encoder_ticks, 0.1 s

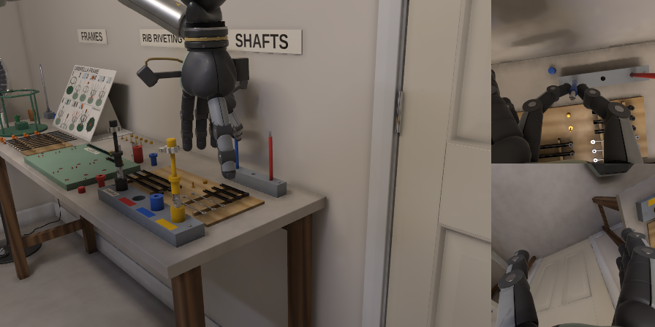R joints -39 133 22 112 -55 21 52, 483 -373 274, 0 0 -100, 0 100 0, 126, tips 0 -75 145, 23 74 147, 0 74 147, -23 74 147. L joints 95 20 -124 75 -55 -10 -113, 696 197 140, 37 14 -92, 18 -98 -7, 5, tips 0 13 145, 23 -101 130, 0 -10 147, -23 -97 134. Torso joints 835. Base. Camera 325 -989 465, 30 90 -32, 94 -33 -4
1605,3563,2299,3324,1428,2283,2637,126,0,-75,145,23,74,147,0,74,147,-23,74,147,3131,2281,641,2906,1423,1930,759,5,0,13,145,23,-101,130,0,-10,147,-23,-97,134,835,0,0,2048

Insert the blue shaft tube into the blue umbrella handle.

1606,3562,2299,3325,1427,2282,2638,126,0,-75,145,23,74,147,0,74,147,-23,74,147,3159,2292,652,2934,1398,1936,769,0,0,-1,139,23,-95,135,0,11,136,-23,-93,138,835,0,0,2048
